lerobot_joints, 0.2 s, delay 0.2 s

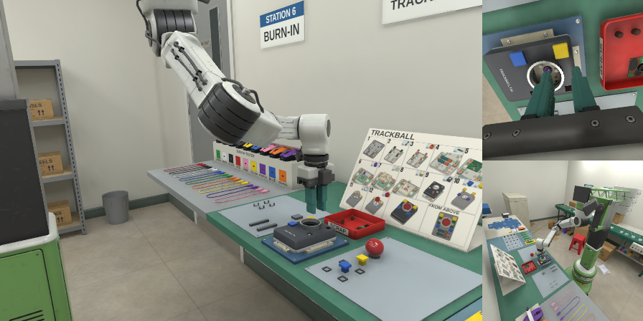R joints 98 62 -122 123 49 -82 125, 635 -207 89, 0 -1 -100, 100 2 0, 27. Torso joints 579. Base. Camera 15 -918 440, 47 86 -22, 87 -49 -5
{"j1.pos": 97.5, "j2.pos": 62.2, "j3.pos": -122.1, "j4.pos": 122.5, "j5.pos": 48.9, "j6.pos": -81.7, "j7.pos": 125.3, "grip.pos": 28, "t1.pos": 579.1, "forward.pos": 0.0, "left.pos": 0.0, "turn_left.pos": 0.0}

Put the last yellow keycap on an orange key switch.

{"j1.pos": 100.5, "j2.pos": 66.5, "j3.pos": -118.6, "j4.pos": 112.0, "j5.pos": 56.1, "j6.pos": -75.1, "j7.pos": 111.2, "grip.pos": 28, "t1.pos": 578.4, "forward.pos": 0.1, "left.pos": 0.1, "turn_left.pos": 0.0}
